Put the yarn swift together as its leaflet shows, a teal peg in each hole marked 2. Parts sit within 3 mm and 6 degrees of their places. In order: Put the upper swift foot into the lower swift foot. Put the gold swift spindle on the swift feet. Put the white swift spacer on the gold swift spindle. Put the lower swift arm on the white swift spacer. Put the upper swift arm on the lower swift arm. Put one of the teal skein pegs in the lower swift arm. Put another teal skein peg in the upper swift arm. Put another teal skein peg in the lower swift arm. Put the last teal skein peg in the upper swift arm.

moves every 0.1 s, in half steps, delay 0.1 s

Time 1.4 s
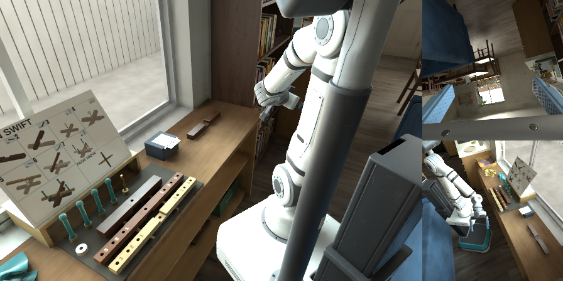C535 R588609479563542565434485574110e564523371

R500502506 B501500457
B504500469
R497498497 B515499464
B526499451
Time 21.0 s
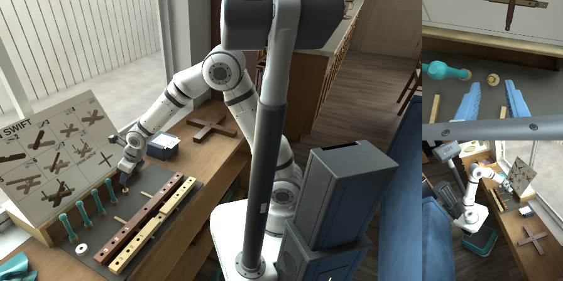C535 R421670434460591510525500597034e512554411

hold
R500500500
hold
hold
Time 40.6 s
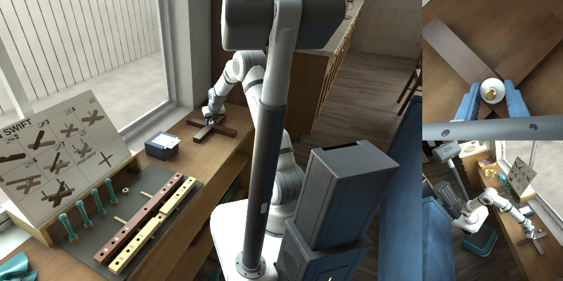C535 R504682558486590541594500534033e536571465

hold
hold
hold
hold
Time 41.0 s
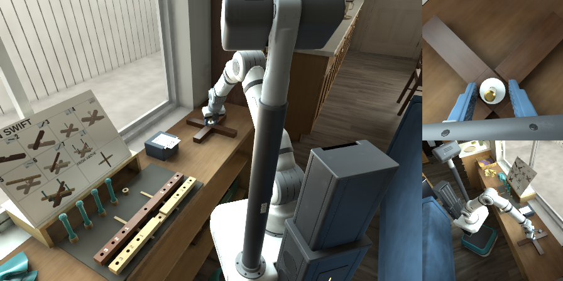C535 R504683558485591540594500534048e536571466

hold
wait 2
R501476496
R501448491
R502418479500496500500
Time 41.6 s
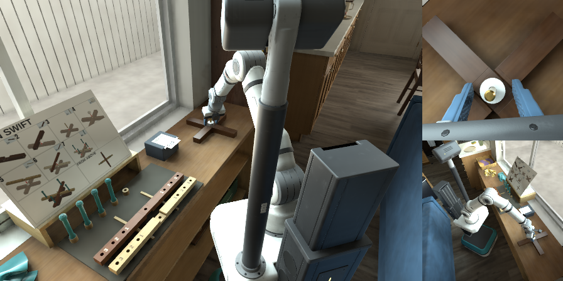C535 R504681557485591540594500534054e536570465

R498410461500490500500
R484436428500474500500
R468474397499456498500
R461494382499448498500
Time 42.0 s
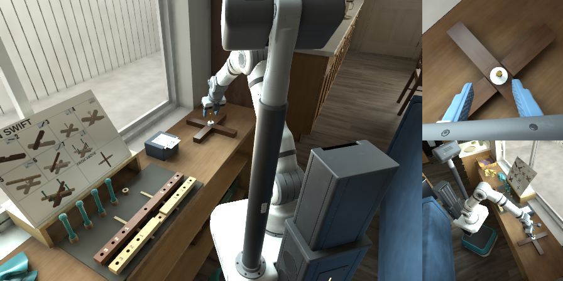C535 R503665548482590539591500542054e540560453

R461496380499446498500
R462498378497444499500
R462500378497444499500
R462500378498446501500
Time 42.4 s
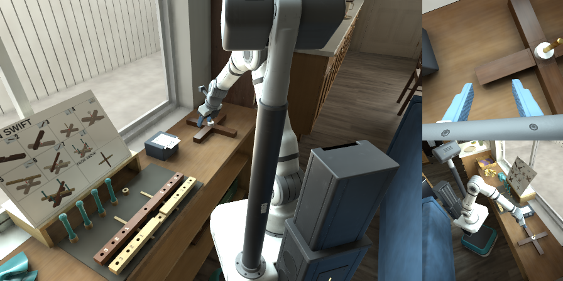C535 R494664523469591529567499574054e541552440

R461500376498446501497
R463502375497444499500
R463502375497444499500
R463500375497444499500
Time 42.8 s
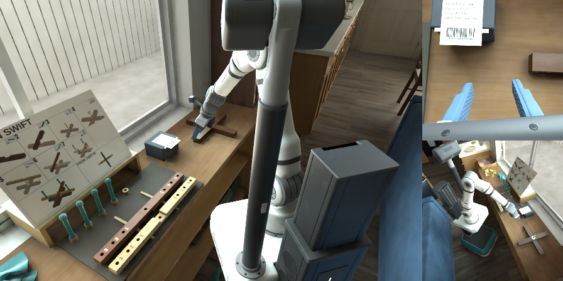C535 R486664497461591514533499594050e543547429

R464500377499446498500
R466502377500446500500
R465502375498444501500
R465500375497444499500
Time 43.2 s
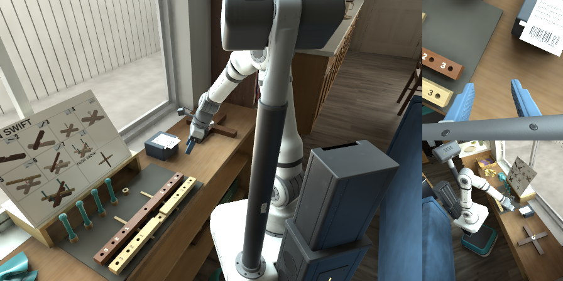C535 R478664470459591498493499600051e543545419

R466502377497446499500
R466504378499446498500
R466506378500448500500
R465510379498450501500
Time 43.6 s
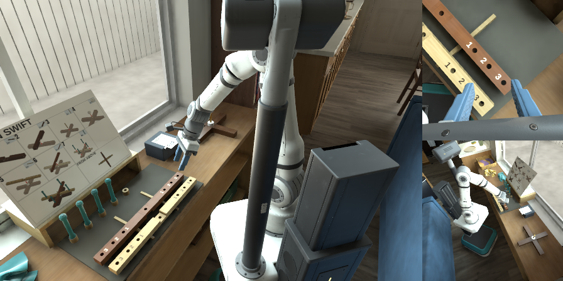C535 R471664444464592482455500589051e542544413

R465514379497452499500
R463516382499454498500
R466516383500456500500
R471516398498460501500
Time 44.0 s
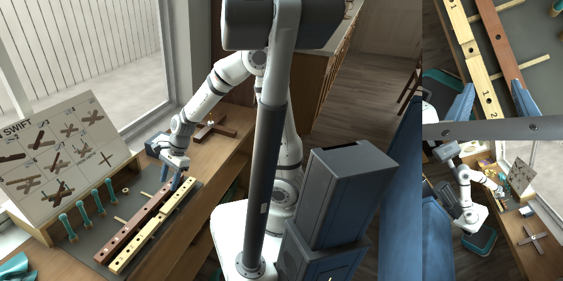C535 R464667419474592471427500568051e537544409

R476514417498468501500
R485508450498480501500
R493502477
R496500493500498500500
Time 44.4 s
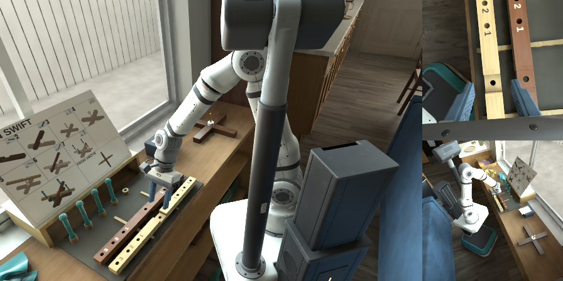C535 R459670401481592466413500549051e530546406

hold
hold
hold
hold
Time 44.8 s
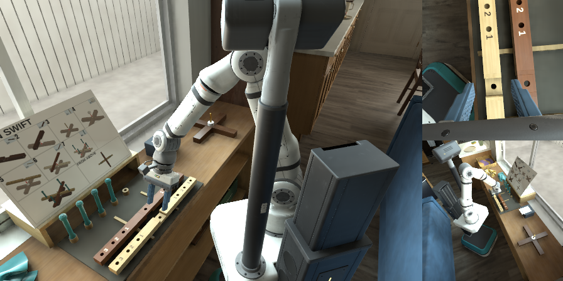C535 R458670400481592466412500548051e530546405

hold
hold
hold
R501502502
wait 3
R493518483
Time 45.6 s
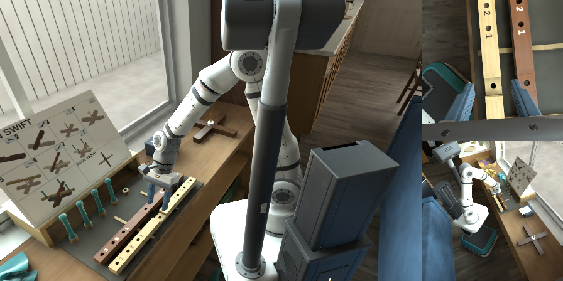C535 R458670401481592466412500548051e529546406

R484536469
R481554466
R485560471
R492556480
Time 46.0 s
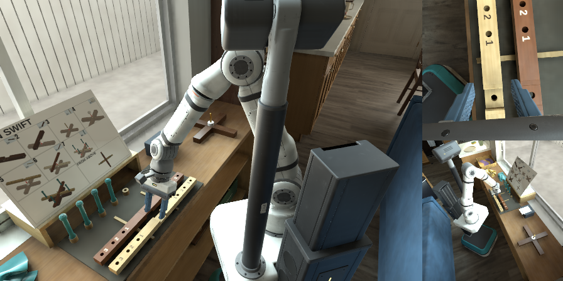C535 R456677396481592466412500548051e522549405

R495544489
R498524494
hold
hold
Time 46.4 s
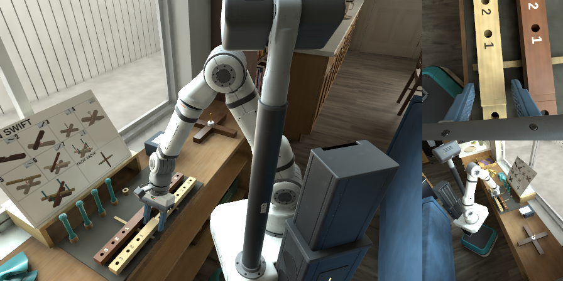C535 R454686392481592466412500548051e513553405

hold
R501500502500500500460
R500500500500500500460
R500500500500500500460
R500500500500500500460
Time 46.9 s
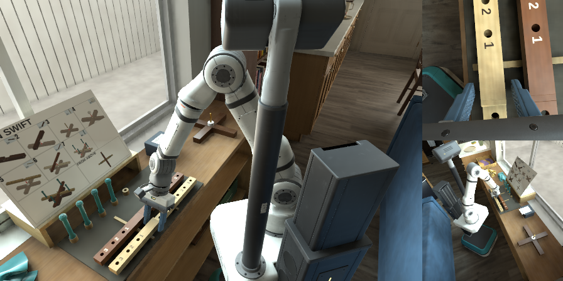C535 R454686392481592466412500548048e513553405

R500500500500500500461
hold
hold
hold
R500476500
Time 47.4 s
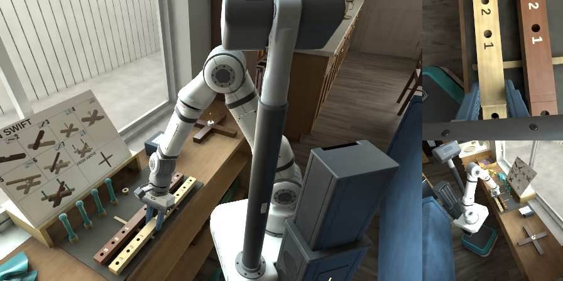C535 R454686392481592466412500548031e513553405

R500452500
R502430506500504500500
R505422515500510500500
R512418546500524500500
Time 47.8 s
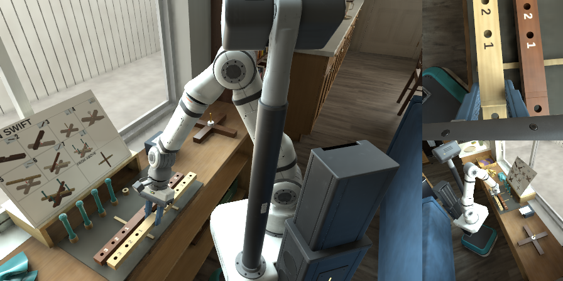C535 R454678393481592466413500549031e521549404

R521420575500540500500
R527426594500552500500
R530434597500556500500
R529448602500556500500
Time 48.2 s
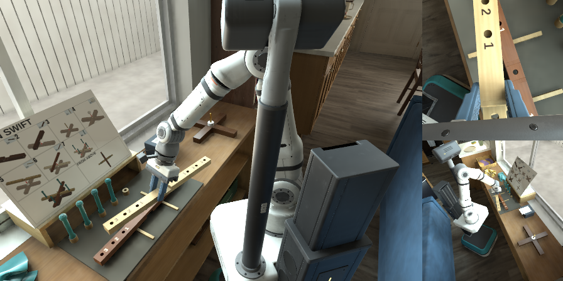C535 R458661407472592472429500571031e540543404

R530462604500556500500
R533478605499558498500
R533488605501558497500
R533496605502558499500
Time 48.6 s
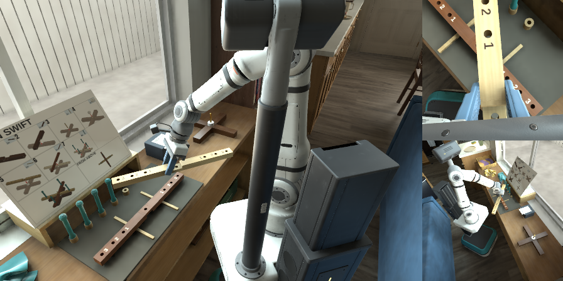C535 R465652429463592485465501594031e552542403

R533500605502558499500
R535502606502558499500
R535500606502558499500
R535500606499558498500
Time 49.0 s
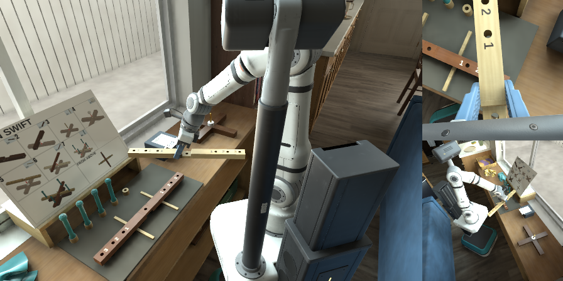C535 R472652451461592502507501600031e553541403

R537500606499558498500
R537502606502558499500
R537502606502556499500
R536500604502556499500
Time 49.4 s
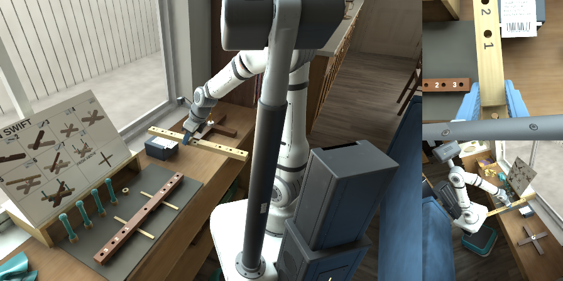C535 R480652473466592518548501588031e551542408

R537500606500558500500
R538500603500558500500
R538500603499558498500
R538500603501558497500
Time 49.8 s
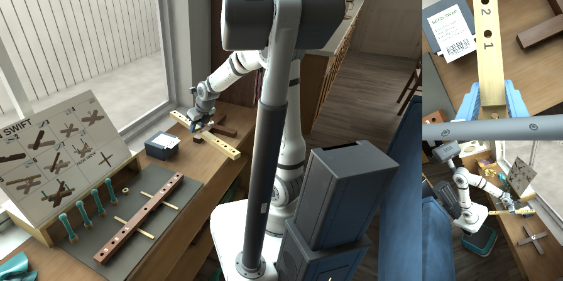C535 R488652495476592530580501560031e547544416

R538502603502558499500
R540504601500558500500
R540506601500556500500
R540512601500556500500
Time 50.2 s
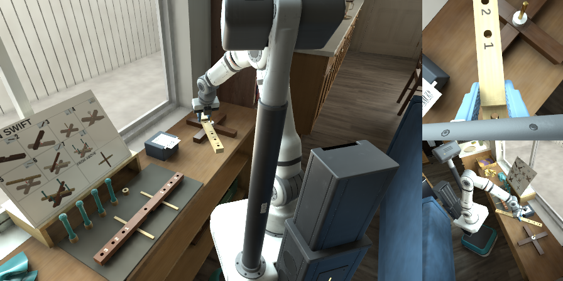C535 R497652517492592537598500521031e542547428

R539518599500558500500
R539524599499558498500
R538528597501556497500
R532530584502548499500
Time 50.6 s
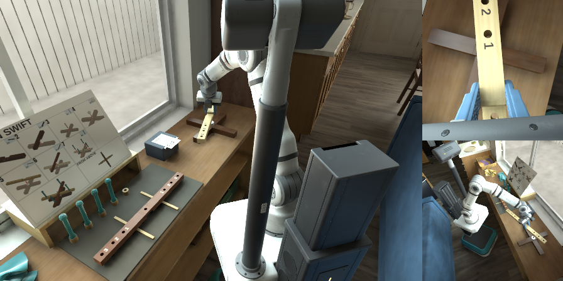C535 R506655538509593537598500478031e537555444

R527526567500538500500
R517516541500524500500
R505508517
R501502504500502500500
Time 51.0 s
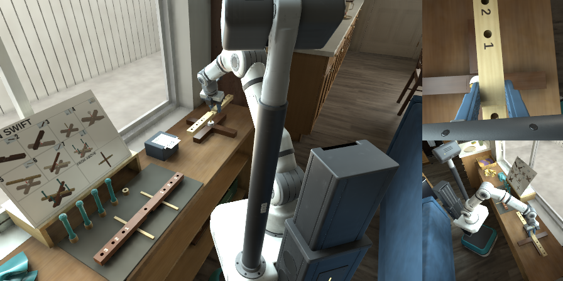C535 R512661553519592533587499451031e534564457

hold
R500500500
hold
hold
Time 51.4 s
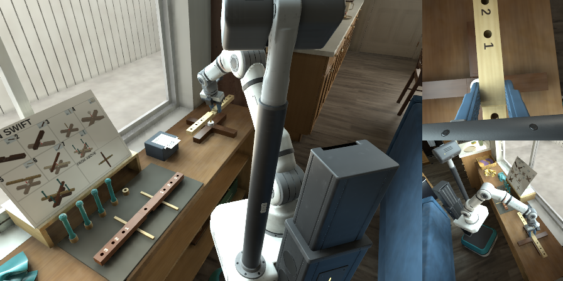C535 R512661553520592533587499450031e534565458

hold
R495500518
R491502538
R489506552
R489506552
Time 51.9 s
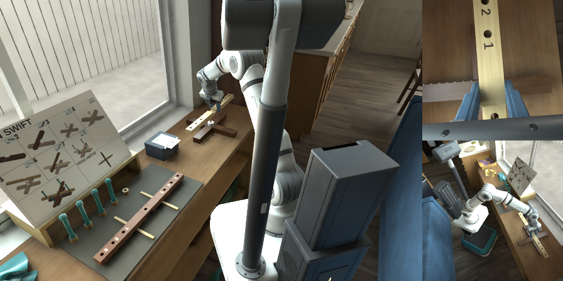C535 R511661557520592533587499450031e533568460

R492512536
R495520518
R497520505
R500518500
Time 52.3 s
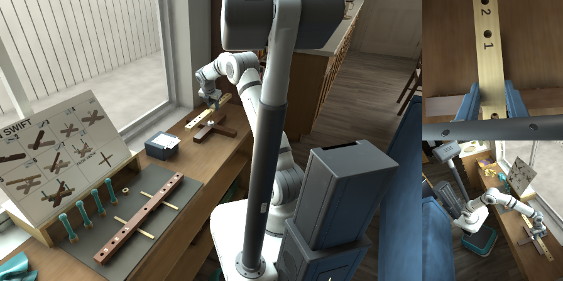C535 R509664565520592533587499450031e531574467

R499510498
R500502500
hold
hold
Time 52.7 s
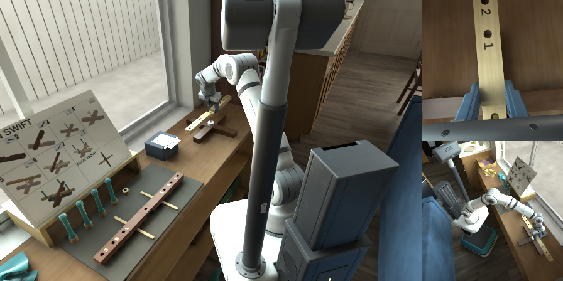C535 R509667566520592533587499450031e530575467

R501518497
R499536498
R499548498
R499546498
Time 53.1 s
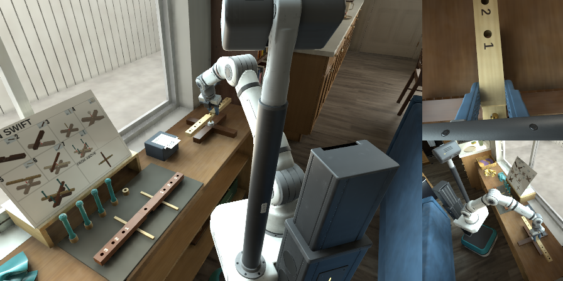C535 R509672566520592533587499450031e530577469

R501536497
R500522500
R500510500
hold
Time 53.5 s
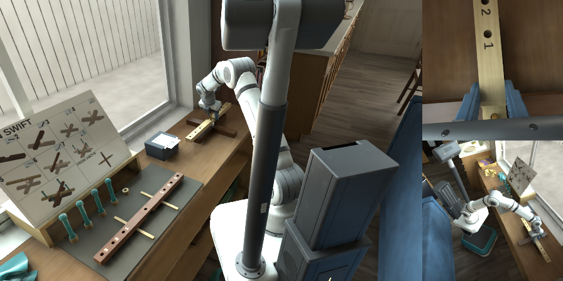C535 R509679565520592533587499450031e529580471

hold
R500504500500500500518
hold
hold
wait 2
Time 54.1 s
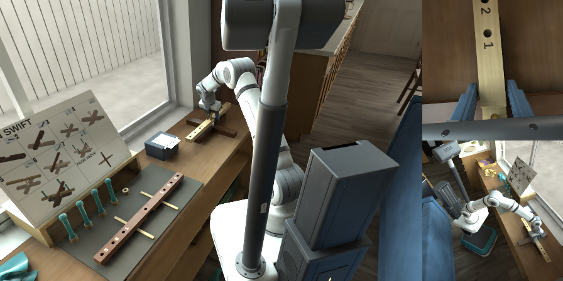C535 R509680565520592533587499450045e529580471

hold
hold
hold
R499474498
R499446496
